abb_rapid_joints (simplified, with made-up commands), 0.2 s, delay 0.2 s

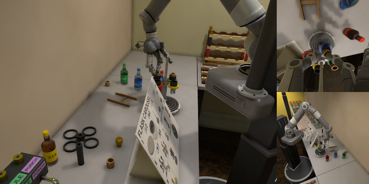R joints -53 37 -32 106 2 66 51, 485 214 213, -16 -13 -98, 54 -84 2, 18, tips 0 -23 176, 30 124 157, 0 19 178, -30 125 157. Torso joints 840. Base. Camera -480 758 660, 80 -37 -47, -40 -91 3
MoveAbsJ [-53.3,36.8,-32.3,105.7,1.6,65.5,51.0], v10, fine, tool0;
g_MoveTo 18.4;
Set_thumb [0.0,-23.0,175.7];
Set_index [30.3,124.5,156.7];
Set_middle [0.0,18.7,177.7];
Set_ring [-30.3,124.8,156.5];
Set_torso [839.6];
Set_base [0.0,0.0,0.0];

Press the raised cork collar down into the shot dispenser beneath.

MoveAbsJ [-53.2,36.3,-32.5,105.1,0.7,66.5,50.5], v50, fine, tool0;
g_MoveTo 65.2;
Set_thumb [0.0,-37.2,175.7];
Set_index [30.3,124.2,157.3];
Set_middle [0.0,51.7,177.3];
Set_ring [-30.3,124.0,157.1];
Set_base [0.1,0.0,0.0];
